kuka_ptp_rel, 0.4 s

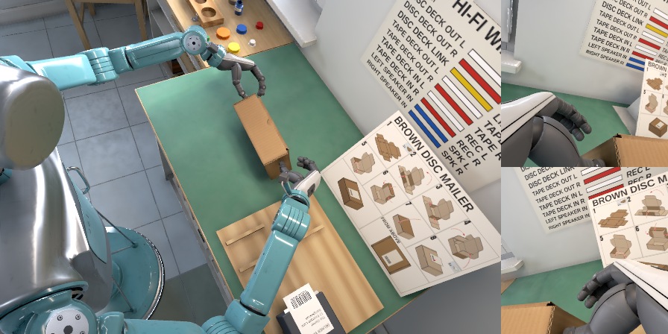R joints 60 31 -43 90 54 -46 72, 662 -78 923, 12 85 -52, 98 -19 -9, 40, tips 15 19 125, 21 74 126, 4 74 125. L joints 56 33 -28 79 75 -53 42, 673 169 924, 5 -86 -51, -99 -11 8, 39, tips 15 -20 124, 21 -74 125, 4 -74 125. Torso joints 220. Base. Camera 287 -311 1660, 32 33 -89, 87 -46 14

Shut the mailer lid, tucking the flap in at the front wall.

R: PTP_REL {A1 -0.47, A2 0.45, A3 -0.39, A4 0.03, A5 3.64, A6 0.87, A7 -3.63}
R: GRIP(42.7)
L: PTP_REL {A1 -4.69, A2 3.06, A3 0.81, A4 7.97, A5 -4.70, A6 1.42, A7 7.70}
L: GRIP(42.4)
